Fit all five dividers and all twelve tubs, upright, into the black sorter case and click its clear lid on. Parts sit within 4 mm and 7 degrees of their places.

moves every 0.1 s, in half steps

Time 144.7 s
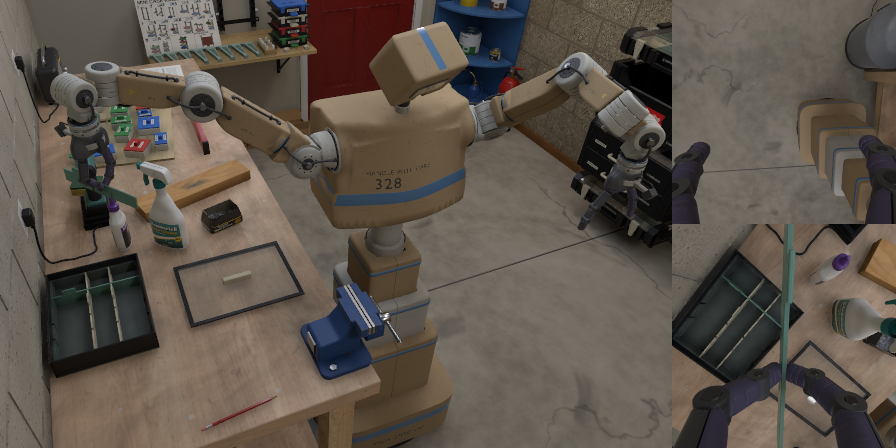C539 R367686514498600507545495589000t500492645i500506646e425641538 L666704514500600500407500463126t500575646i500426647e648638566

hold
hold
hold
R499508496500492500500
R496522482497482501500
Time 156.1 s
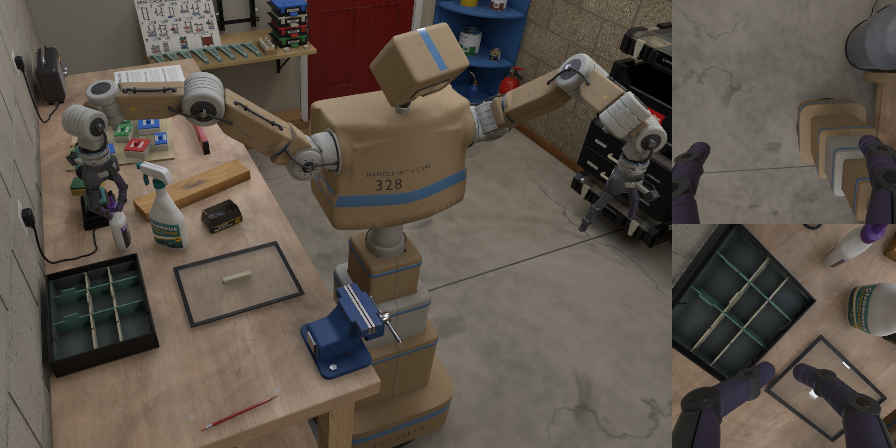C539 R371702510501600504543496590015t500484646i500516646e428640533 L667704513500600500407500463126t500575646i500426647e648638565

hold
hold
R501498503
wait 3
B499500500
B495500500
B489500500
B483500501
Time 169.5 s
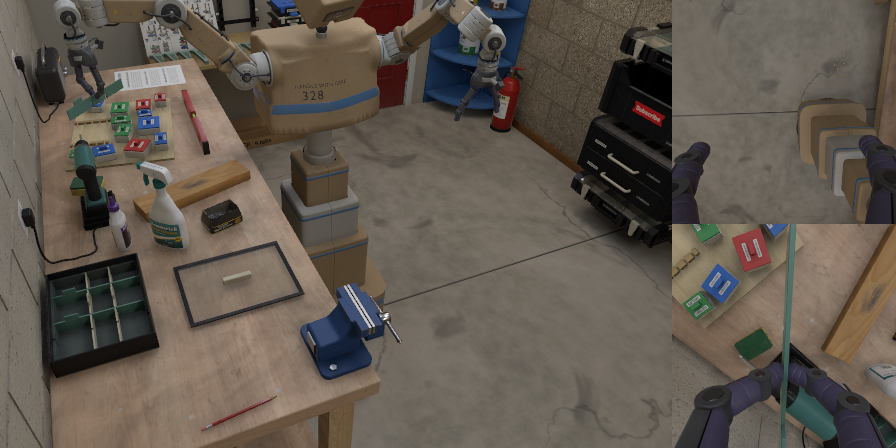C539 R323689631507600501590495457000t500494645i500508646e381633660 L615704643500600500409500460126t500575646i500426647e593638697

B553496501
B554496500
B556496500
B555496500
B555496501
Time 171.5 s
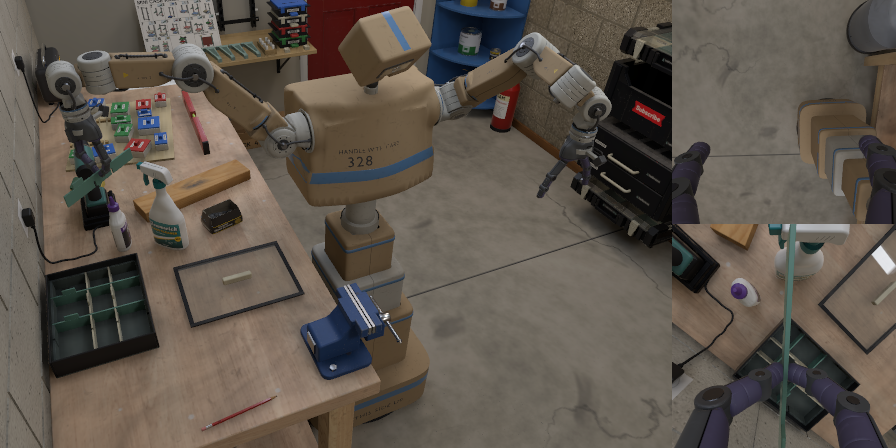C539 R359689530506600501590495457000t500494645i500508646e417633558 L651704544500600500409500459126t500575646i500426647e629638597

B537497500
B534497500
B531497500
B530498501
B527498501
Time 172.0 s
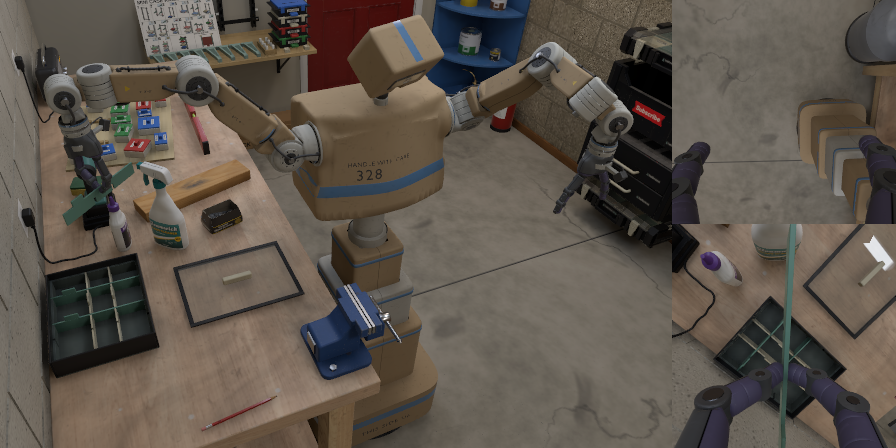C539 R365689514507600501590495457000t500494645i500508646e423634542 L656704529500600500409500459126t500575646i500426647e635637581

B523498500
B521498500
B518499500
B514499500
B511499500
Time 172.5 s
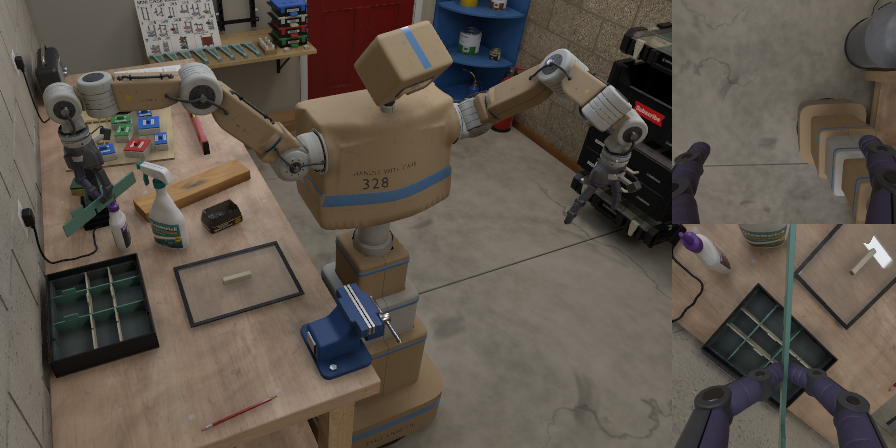C539 R368689505506600501590495457000t500494645i500508646e426634532 L660704520500600500409500459126t500575646i500426647e638638572

B508499500
B505500500
hold
hold
hold
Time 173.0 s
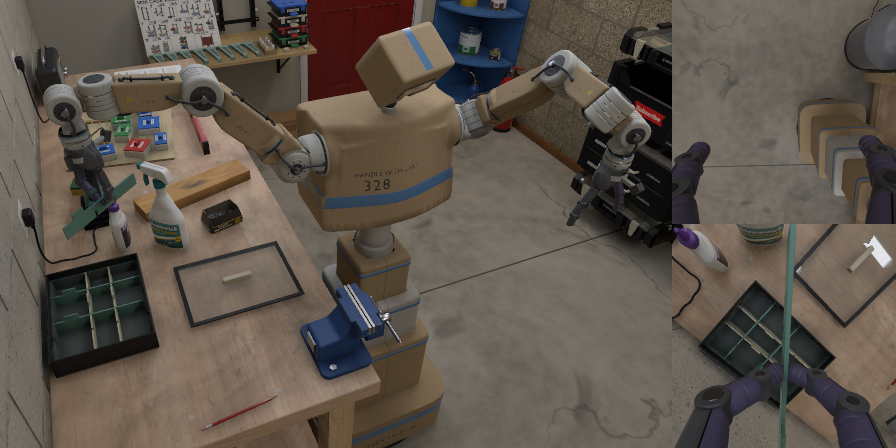C539 R369689503506600501590495457000t500494645i500508646e427633530 L660704519500600500409500459126t500575646i500426647e639638569

hold
hold
R499510491500508500500
R497526480501516503500
R490548462501528504500
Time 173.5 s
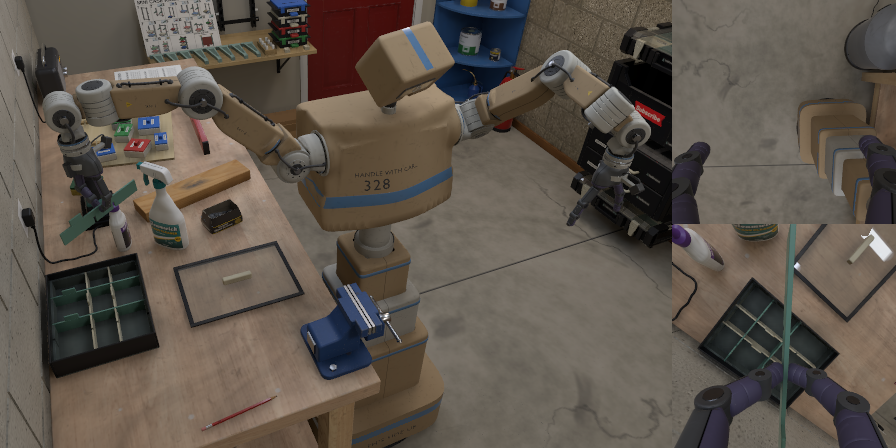C539 R368693500506600502587496451000t500494645i500508646e426634529 L660704519500600500409500459126t500575646i500426647e639638569

R488566446502540505500
R484584432502550505500
R481596423504556506500
R481600418504558506500
R481598423502556505500
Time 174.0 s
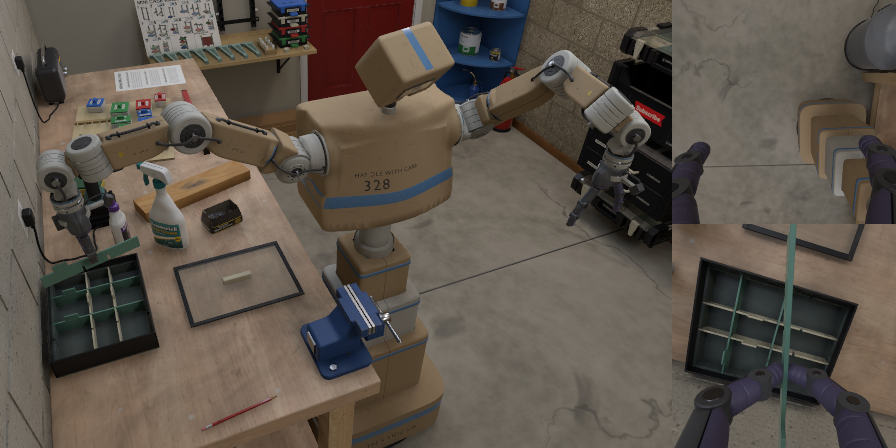C539 R364716481503600504556502417000t500494645i500508646e421648515 L660704518500600500409500459126t500575646i500426647e639638569

R485596443501544504500
R490594464501530504500
R497592484
R501590496
R501572503497500501500
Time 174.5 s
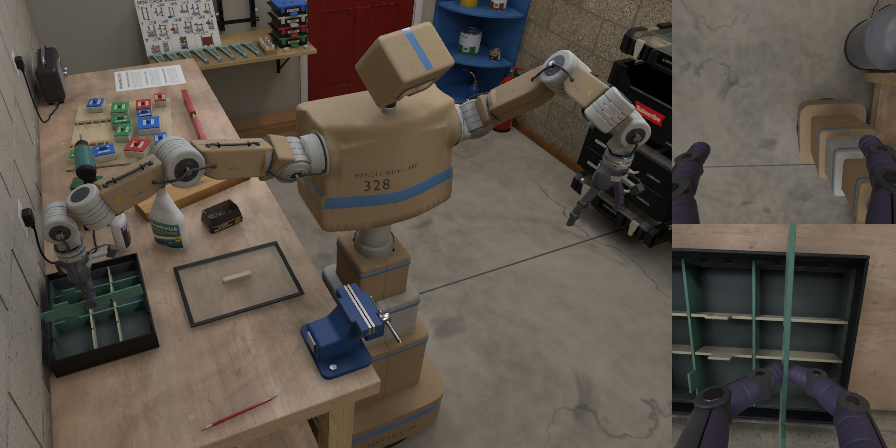C539 R362741474502600505540504409000t500494645i500508646e416664508 L660704518500600500409500459126t500575646i500426647e639638570

R501550503
R501522503
hold
hold
hold
R501496503
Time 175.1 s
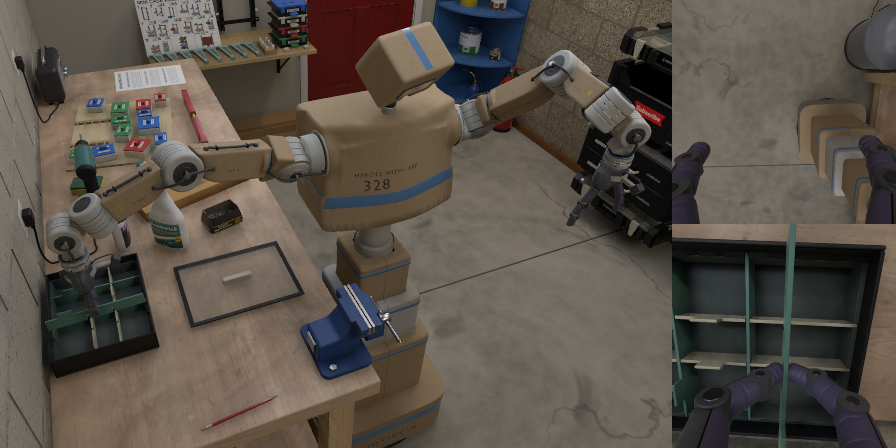C539 R362746474501600504540503408000t500494645i500508646e415667508 L660704518500600500409500459126t500575646i500426647e639638570

R501498503498500499500
R503500503491500495500
R505504504486502493500
R506510507487502495500
R504514506494500498500
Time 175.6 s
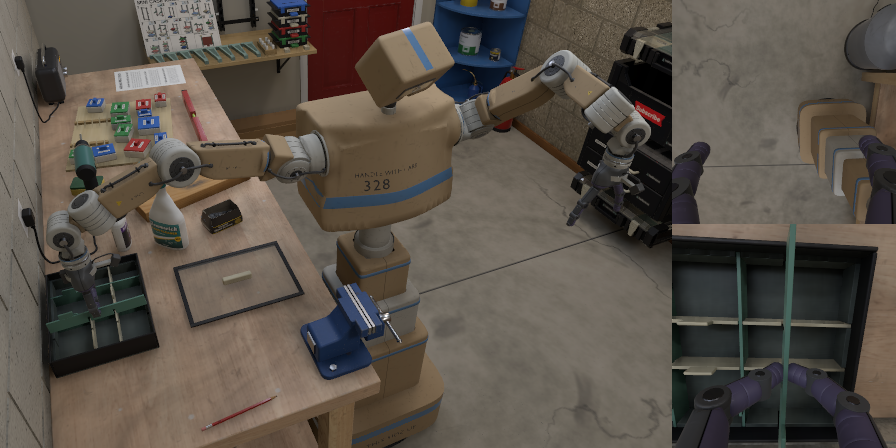C539 R362748474505600497539495408000t500494645i500508646e413667511 L660704519500600500409500459126t500575646i500426647e639638570

R499510502
R496506501
R496504501499500504500
R501504503498500506500
R504500506497500508500
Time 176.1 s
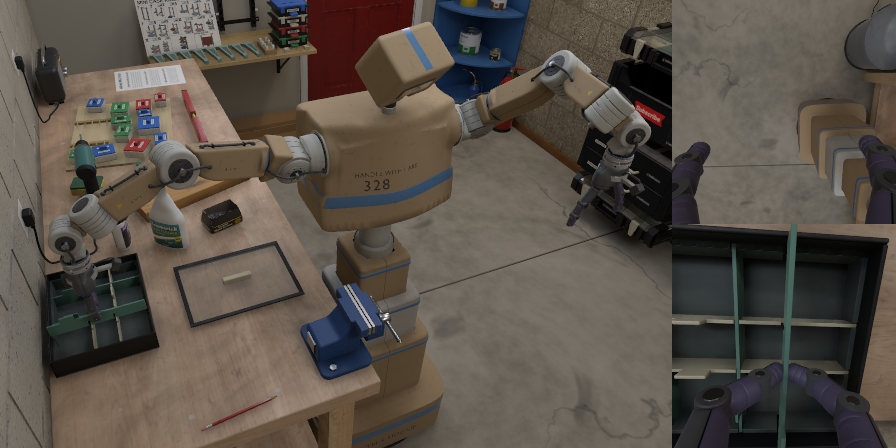C539 R362751473503600496540495408000t500494645i500508646e412668511 L660704518500600500409500459126t500575646i500426647e639638570

R504498506498500506500
hold
hold
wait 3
R503496503
R504496501
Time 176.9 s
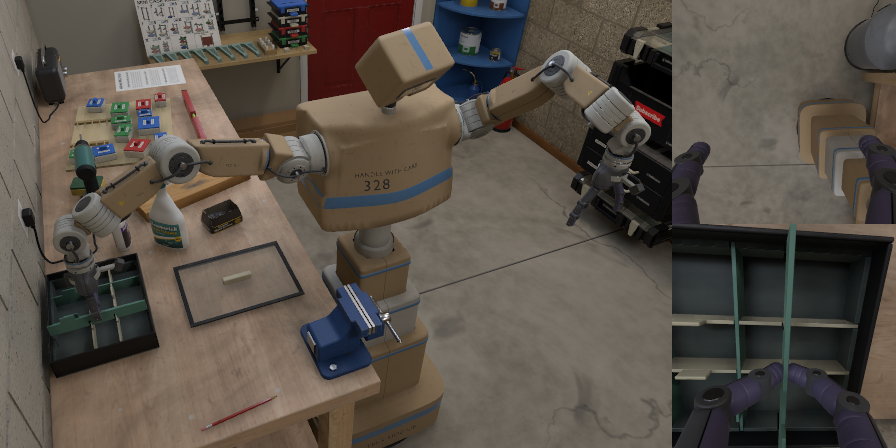C539 R362751473501600495540495409000t500494645i500508646e413666512 L660704518500600500409500459126t500575646i500426647e639638569

hold
hold
hold
R501508504
R501518504
R503518503
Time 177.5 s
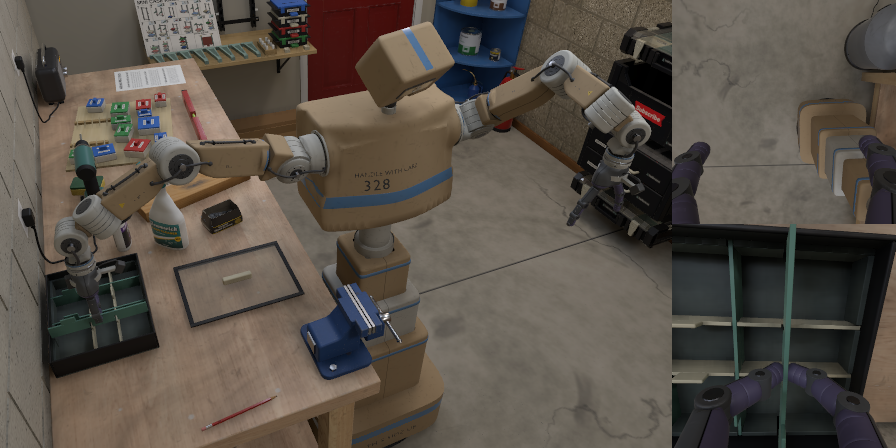C539 R362753473501600495540495408000t500494645i500508646e412667512 L660704518500600500409500459126t500575646i500426647e639638569

R501508503
R502502501
hold
R504500501
R503500503
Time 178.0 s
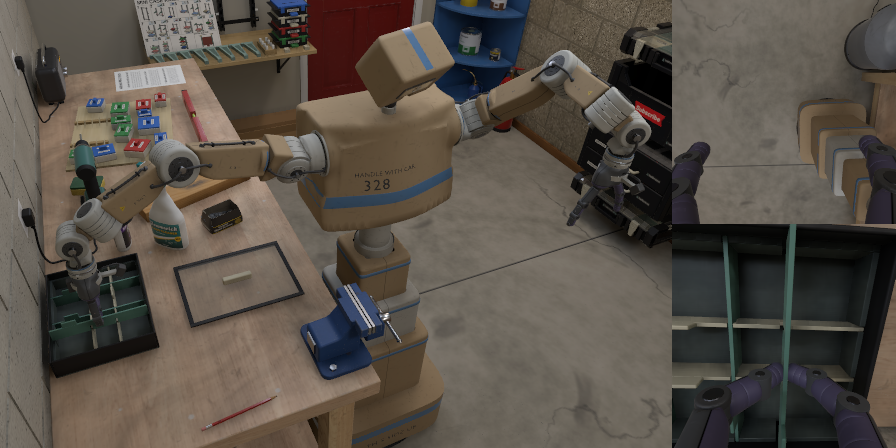C539 R362755473501600495540495408000t500494645i500508645e412668511 L660704519500600500409500459126t500575646i500426647e639638569

R502500507
R499500508
R499502508
R500502506
R501504504
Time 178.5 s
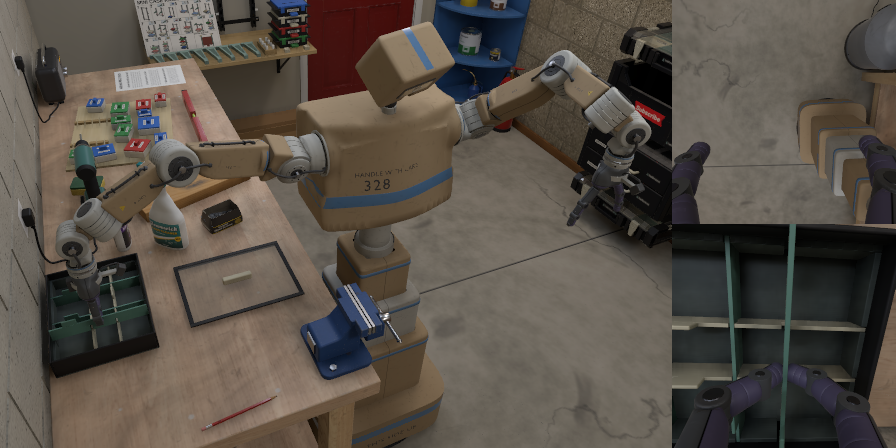C539 R362755473501600495540495409000t500494645i500508645e412668512 L660705518500600500409500459126t500575646i500426647e639638569

R503504503
R503504503
hold
hold
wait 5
R503496503
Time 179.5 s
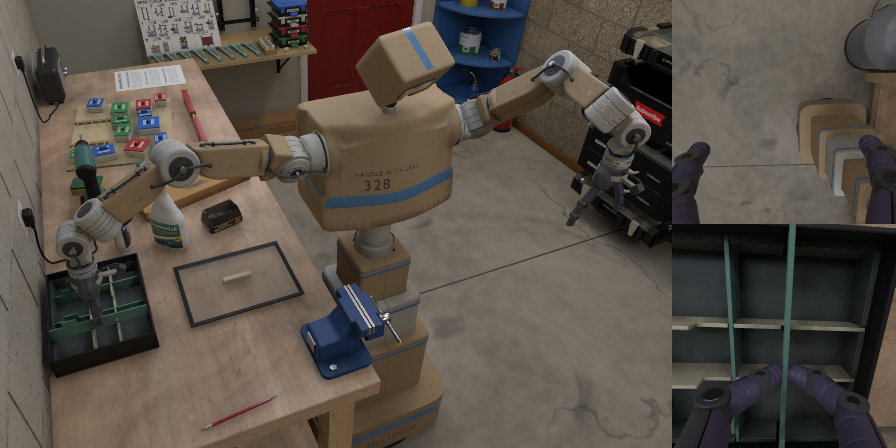C539 R362755473501600495540495409000t500494645i500507645e412668511 L660704518500600500409500459126t500575646i500426647e639638569

R504488501
R504488501
hold
hold
hold
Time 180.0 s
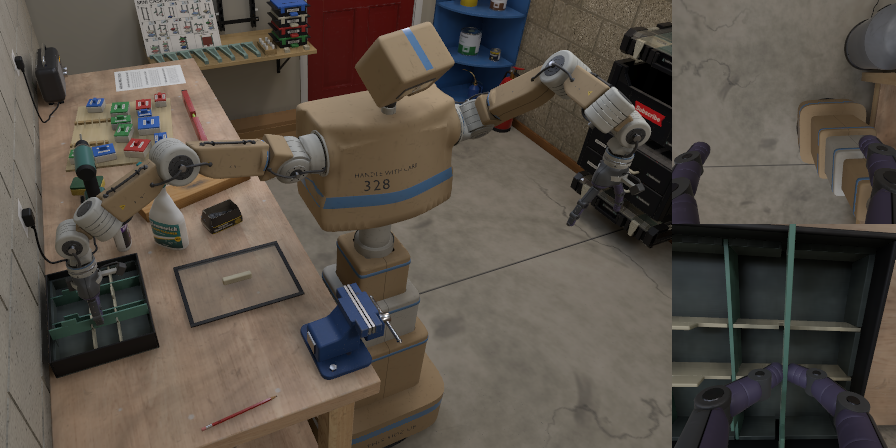C539 R363754473501600495540495409000t500493645i500507645e412667512 L660704518500600500409500459126t500575646i500426647e639638570

hold
R501496504502500501500
R501498504506500502500
R501500504
R501504503
hold
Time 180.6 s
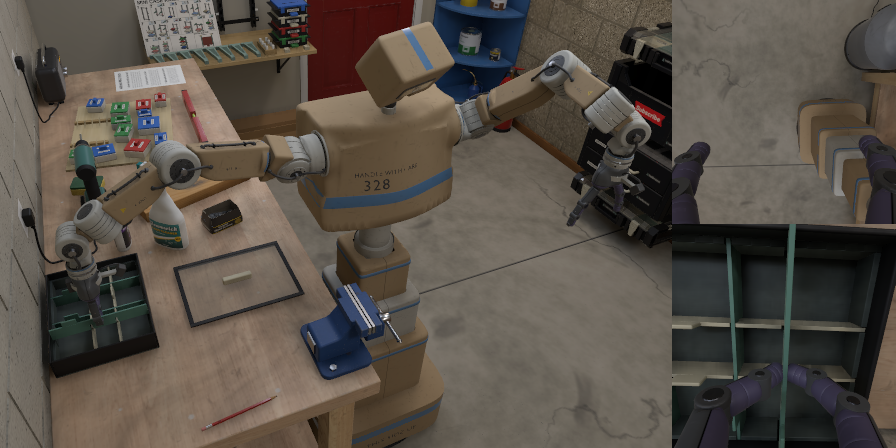C539 R362754473500600498540498408000t500493645i500507645e413668510 L660704518500600500409500459126t500575646i500426647e639638569

R502500501
R504498501
R503498503
R502500507
R498500510
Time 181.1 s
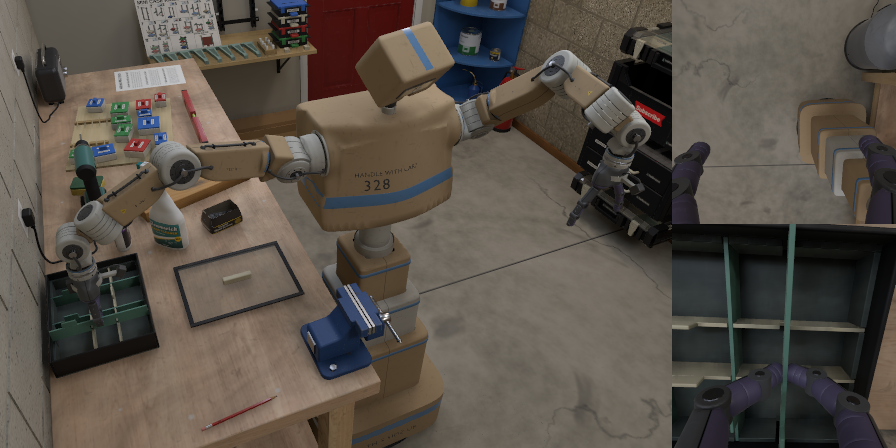C539 R362755473500600498540498408000t500494645i500508645e413669510 L660704518500600500409500459126t500575646i500426647e639638569

hold
R498502506
R501502503
R504502501
hold
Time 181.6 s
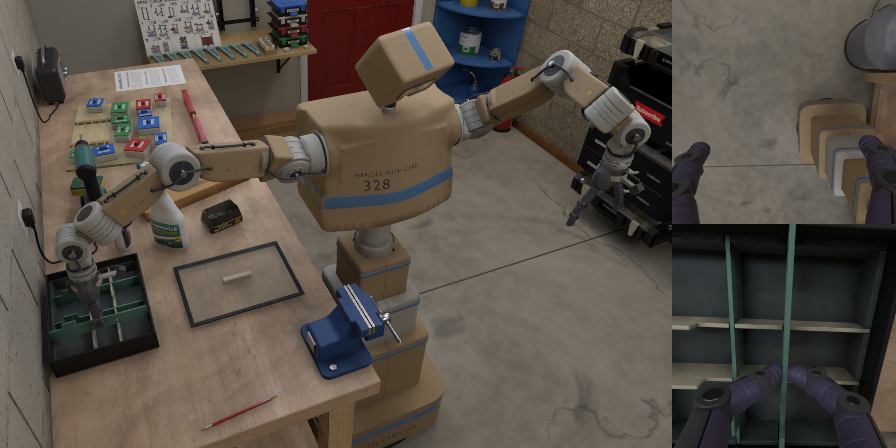C539 R362756473500600498540498408000t500493645i500507645e413669510 L660704518500600500409500459126t500575646i500426647e639638569

R503496503
hold
hold
R501504503
R501512503
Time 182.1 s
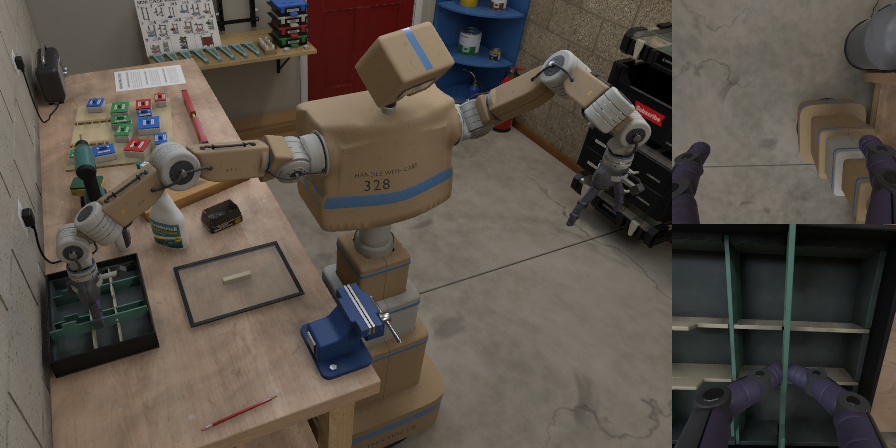C539 R362756473500600498540498408000t500493645i500507645e413669510 L660704518500600500409500459126t500575646i500426647e639638569

R501514503
R501506503
R502502501
hold
R501498503
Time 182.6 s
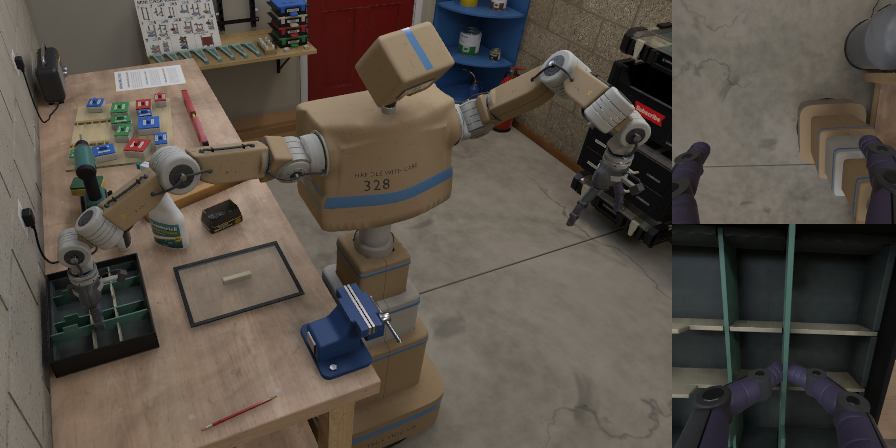C539 R362759473500600498540498408000t500493645i500507645e412671509 L660704519500600500409500459126t500575646i500426647e639638569

hold
R502500505
R507500505
hold
R504496501
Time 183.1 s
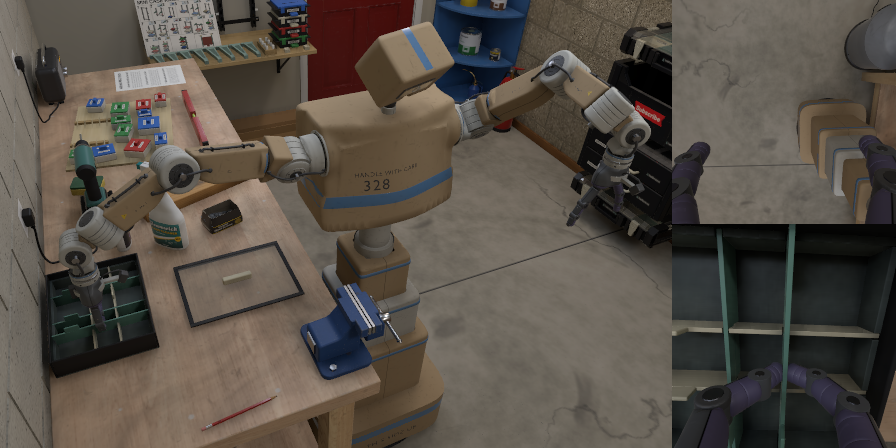C539 R362759473500600498540498408000t500493645i500507645e412671510 L660704518500600500409500459126t500575646i500426647e639638569

R502498501
R502500501
hold
R501498503
hold
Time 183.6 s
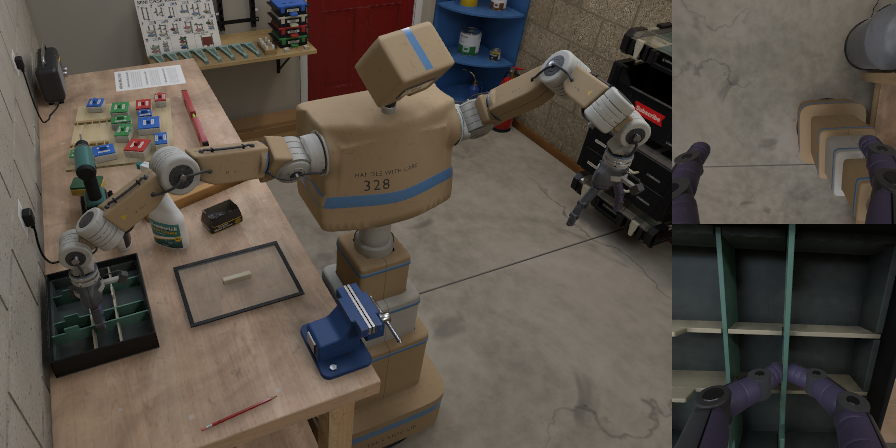C539 R362760473500600498540498408000t500493645i500507645e412672510 L660704518500600500409500459126t500575646i500426647e639638569

hold
R502504501
R502510501
R502512501
R502506501
R504502501
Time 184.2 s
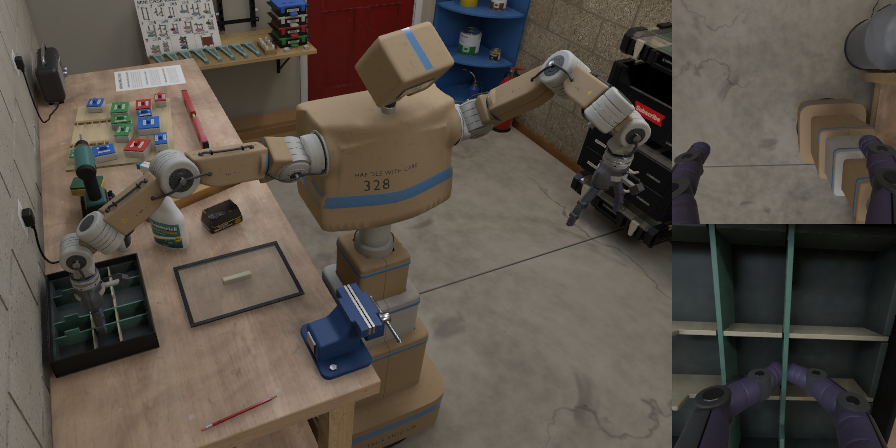C539 R362762473500600498540498408000t500493645i500507645e412674509 L660704518500600500409500459126t500575646i500426647e639638569

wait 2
Rt500516492i500476487
Rt500505498i500491497
Rt500499500i500501500
Rt500497500i500503500
Rt500496500i500505500
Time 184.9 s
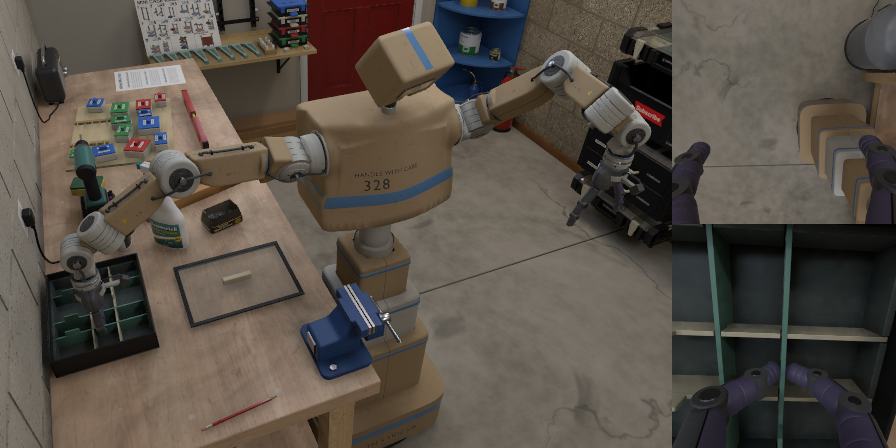C539 R362763473500600498540498408003t500489646i500509646e412674509 L660705518500600500409500459126t500575646i500426647e639638569

R501498504t500495499i500507500
Rt500494500i500505501
Rt500497501
R502492505t500499501
R502480505i500501500
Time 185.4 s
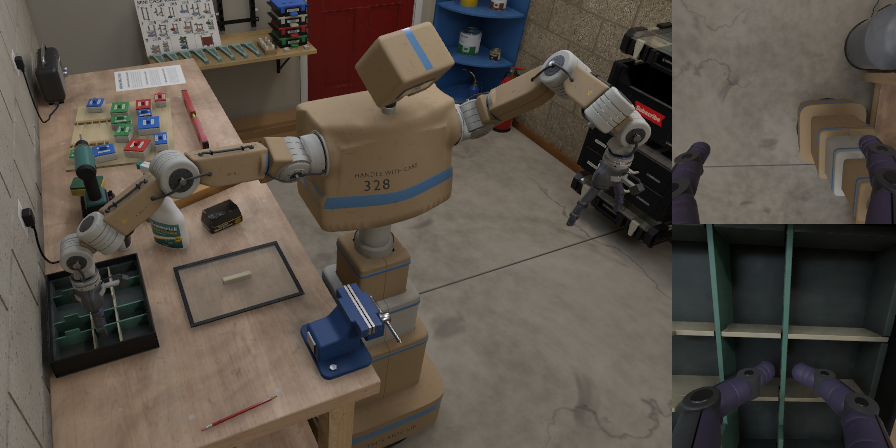C539 R362762473500600498540498408014t500484646i500515646e412674509 L660704518500600500409500459126t500575646i500426647e639638570

R503462503
R502438505
R502420513
R498412535500502500500
R498410559502504501500
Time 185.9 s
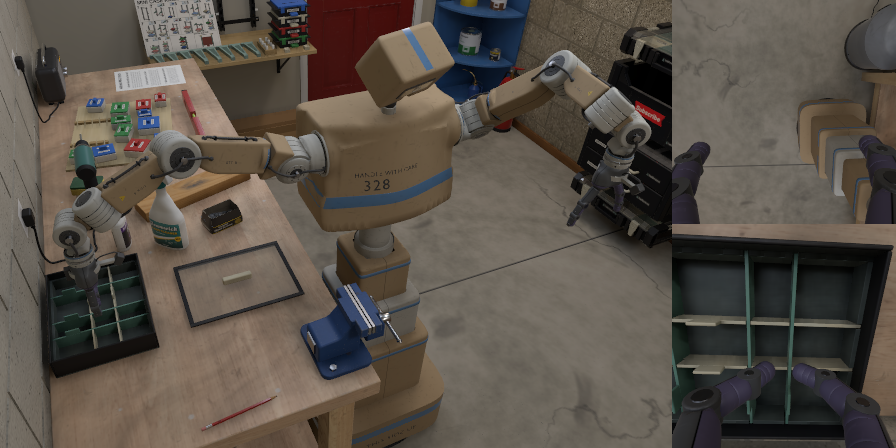C539 R362746477500600498539498408015t500484646i500515646e413663513 L660704518500600500409500459126t500575646i500426647e639638570

R494406579502506501500
R494400592503506499500
R492398597501506498500e522430551
R493400595501506498500
R495400596503508499500
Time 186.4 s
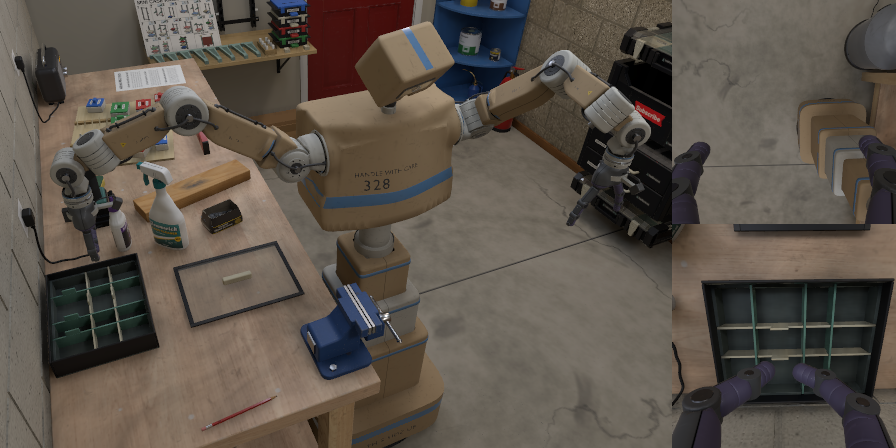C539 R359721500500600498534498406015t500484646i500515646e418644527 L660704519500600500409500459126t500575646i500426647e639638569

R494402592503508499500
R495412583503506499500
R495424571503504499500
R496444552
R498460535500502500500
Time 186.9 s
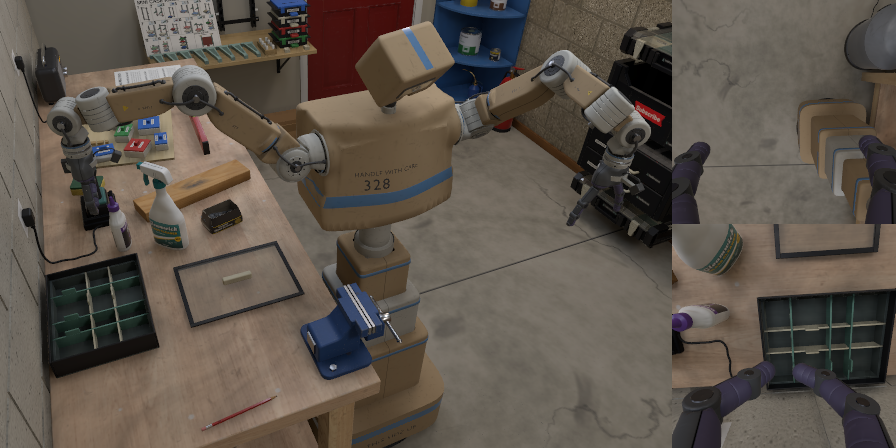C539 R358703517500600499530499405015t500484646i500515646e422636535 L660704519500600500409500459126t500575646i500426647e639638569

R499478521500502500500
hold
hold
hold
hold
hold
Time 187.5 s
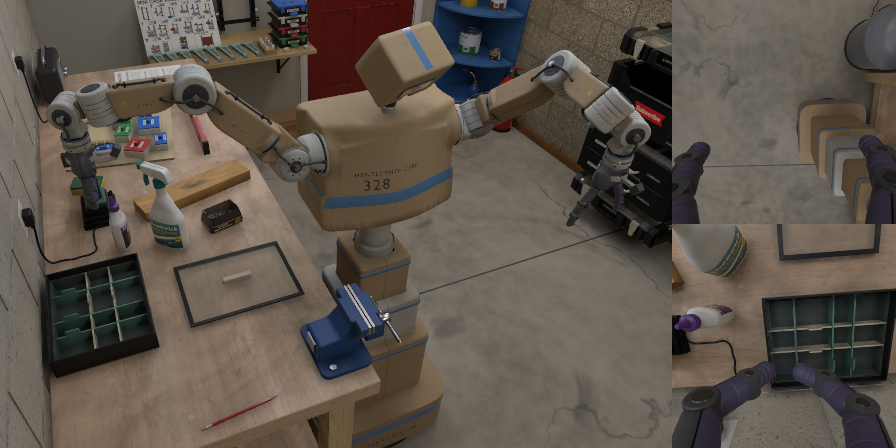C539 R357701518500600499529499404015t500484646i500515646e423636536 L660704518500600500409500459126t500575646i500426647e639638569

B497500500
B490500500
B482501500
B475501500
B468502499
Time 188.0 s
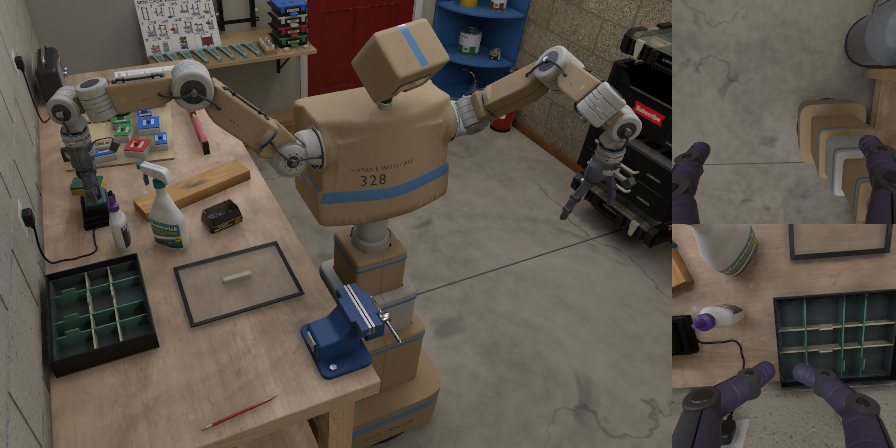C539 R354701526500600499529499404015t500484646i500515646e420636542 L657704526500600500409500459126t500575646i500426647e637637576

B460502499
B453502499
B448502499
B443502499
B438503499
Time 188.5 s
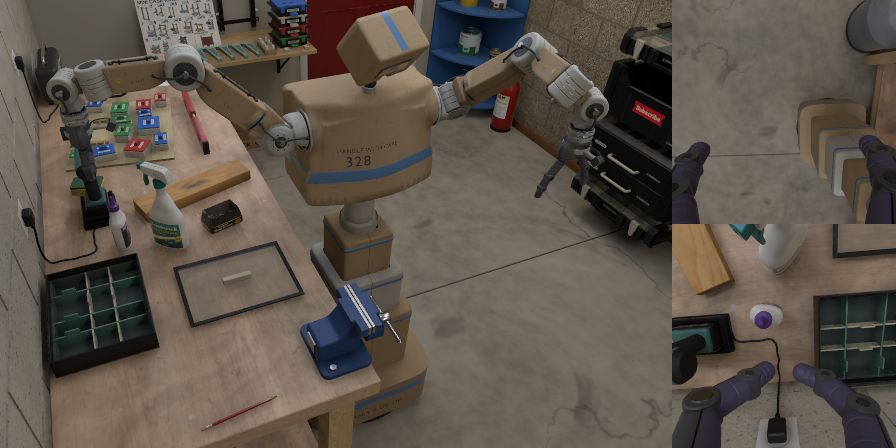C539 R345701550500600499529499404015t500484646i500515646e411636565 L648704549500600500409500459126t500575646i500426647e628637598

B433503499
B429503499
B427503499
B424504499
B423504499
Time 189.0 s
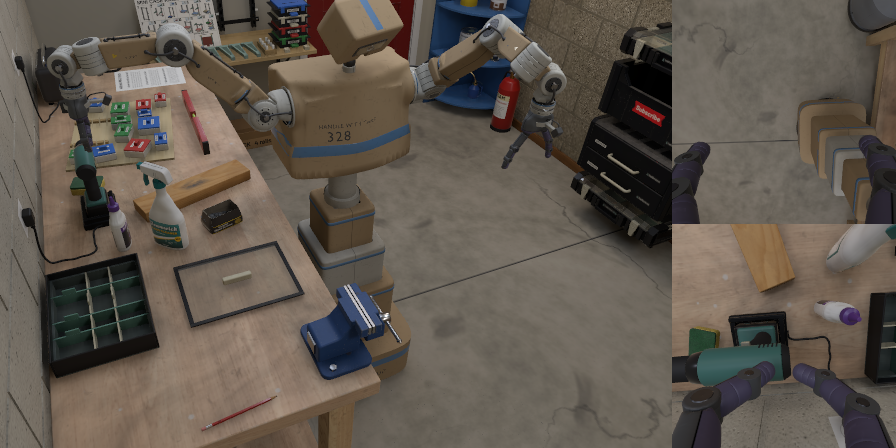C539 R331701585500600499529499404015t500484646i500515646e398636599 L634704583500600500409500460126t500575646i500426647e615638631

B423503499
B425503498
B425503498
B426503499
B430503499
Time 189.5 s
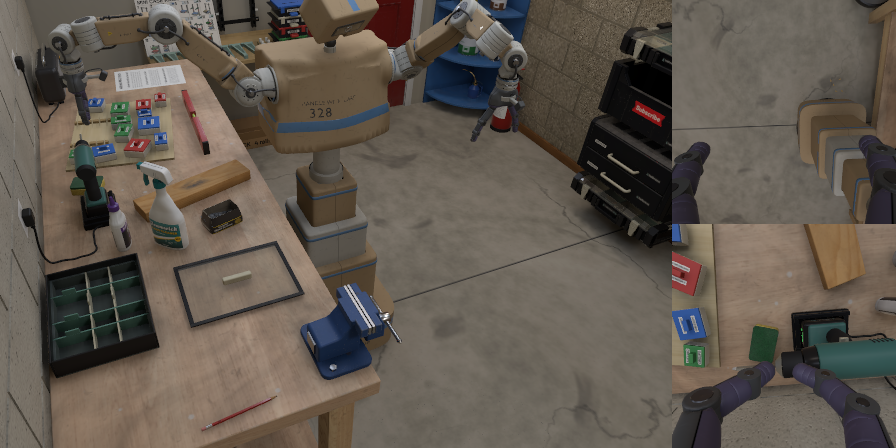C539 R317701622500600499528499404015t500484646i500515646e383636635 L619704618500600500408500460126t500575646i500426647e600638666

B431503499
B435503499
B442503499
B447503499
B451502499
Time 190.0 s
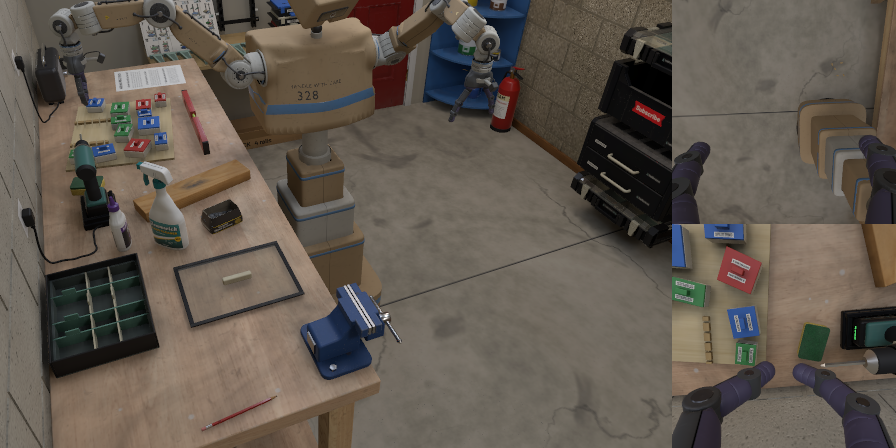C539 R306701651500600499528499404015t500484646i500515646e372636665 L608704647500600500408500460126t500575646i500426647e589638695

B459502499
B465502500
B472501500
B480500500
B488500499
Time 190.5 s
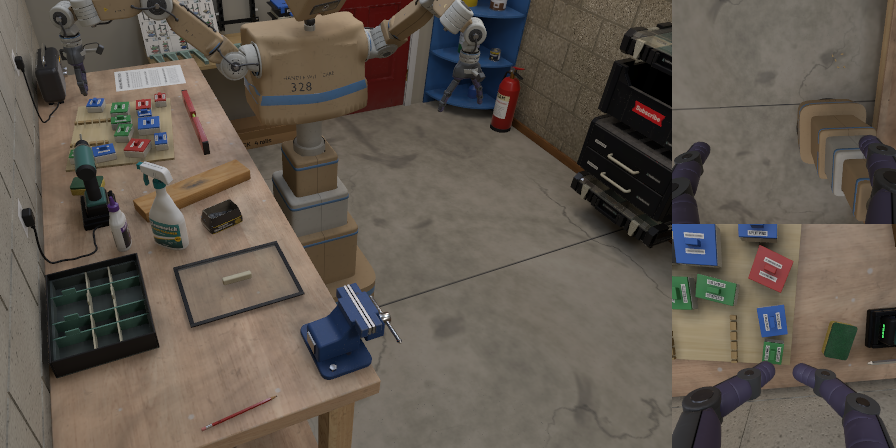C539 R300701666500600499528499404015t500484646i500515646e366636681 L603704661500600500408500460126t500575646i500426647e583638711

hold
hold
hold
hold
hold
